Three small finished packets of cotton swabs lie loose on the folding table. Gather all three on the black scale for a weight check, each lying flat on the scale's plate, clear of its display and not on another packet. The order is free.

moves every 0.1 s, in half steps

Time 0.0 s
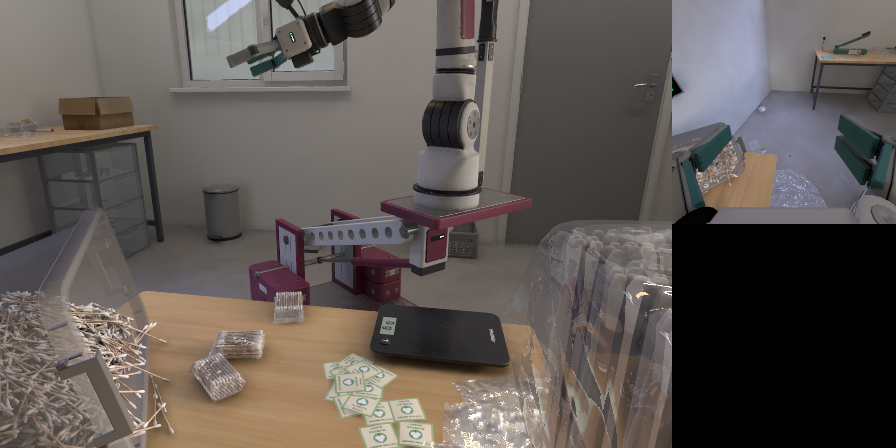C517 R450486485407535509511501599120e561420532

R499498502500500500460
R498504495501494498460
R499516482500486496460
R498530469498478495472
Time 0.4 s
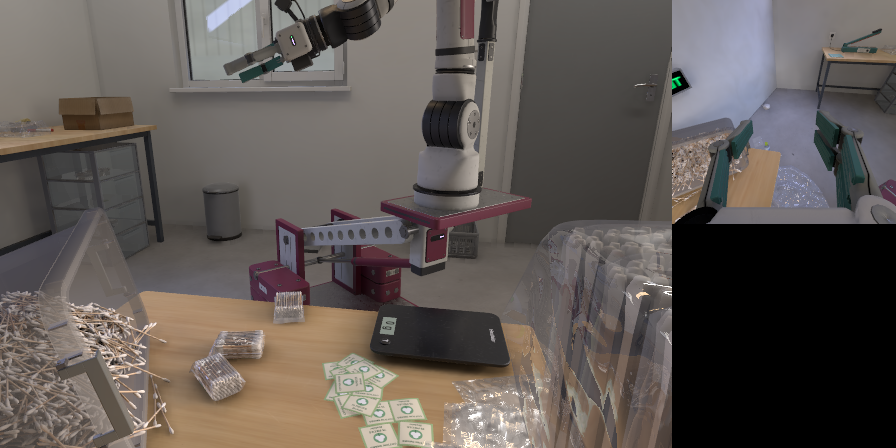C517 R450488483407537505506501600078e561420532

R496540457500470494500
R497546451501464492500
R497550449500462489500
R498554447502462490500
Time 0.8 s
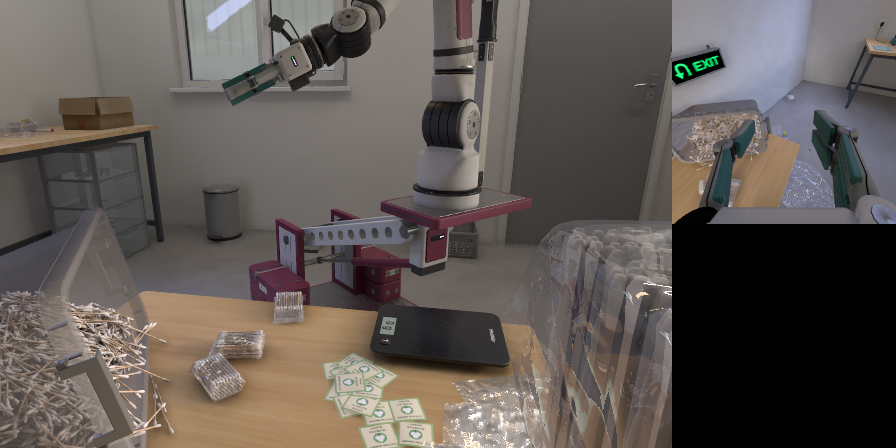C517 R449500471412543479477501597072e558421528

R497552445502462490500
R500544454502468490500
R499528471502480494500
R500516480501486498500
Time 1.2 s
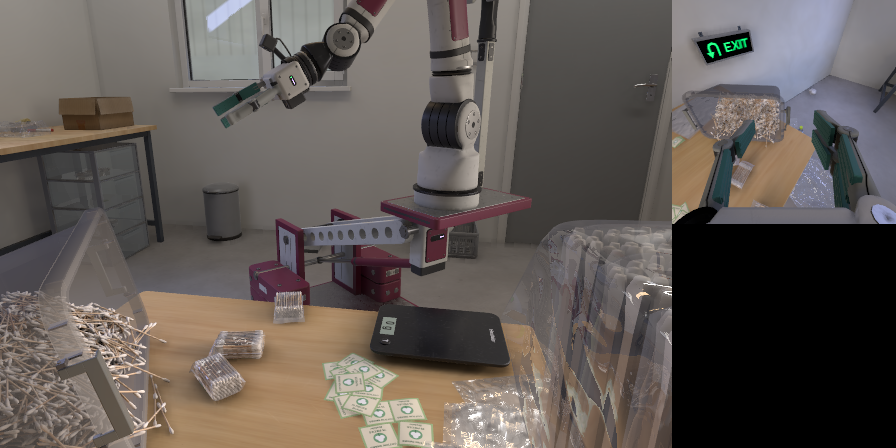C517 R448509462420548465460501592072e552422523

R500514485502488496500
R500514485502488496500e480504500
R500516485501488498500e472504506
R499516487501488498500e467504512
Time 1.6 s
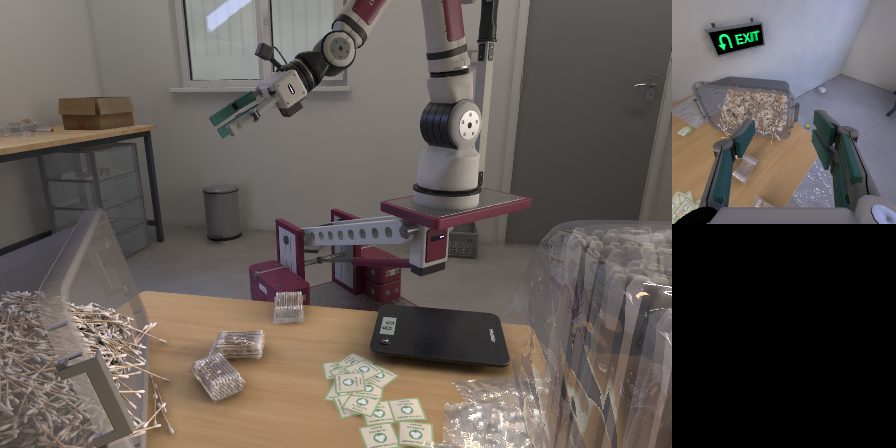C517 R448513458425550457451500587072e547423523

R501516483502488496500e464506518
R500514485502490496500e460508524
R500512485501490498500e460508524
R497510486501488498500e460508522
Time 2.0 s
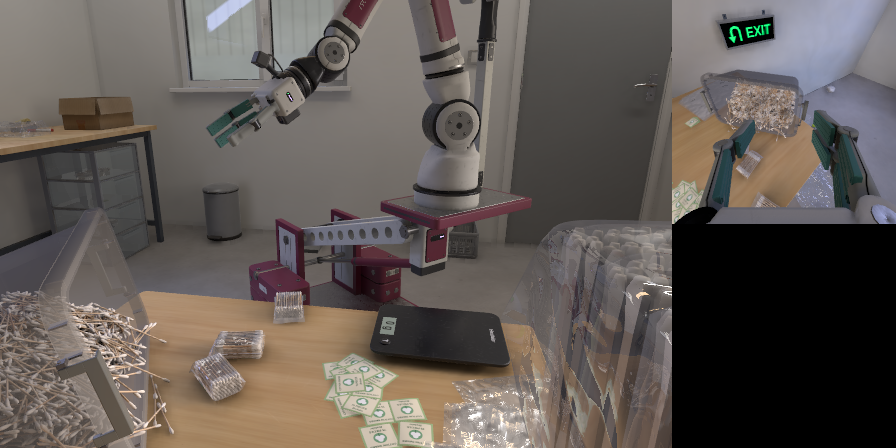C517 R448517454429552452444500583072e539424527

R498512484501488498500e461510521
R500514485501488498500e461512521
R501518481502486496500e453516524
R499534467504478495500e423532535
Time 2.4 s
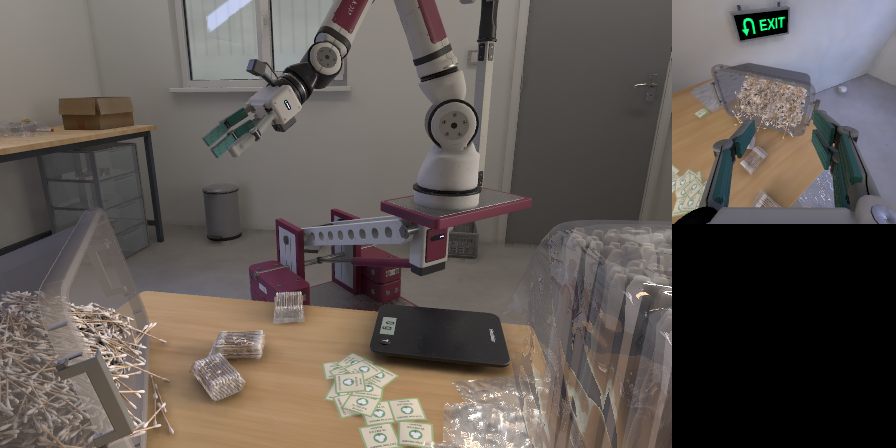C517 R448521450436555446436500577072e530427532

R498548454505468493500e395550543
R498554447505462493500e391560539
R498554447507462494500e400564527
R500556448507462494500e410566514
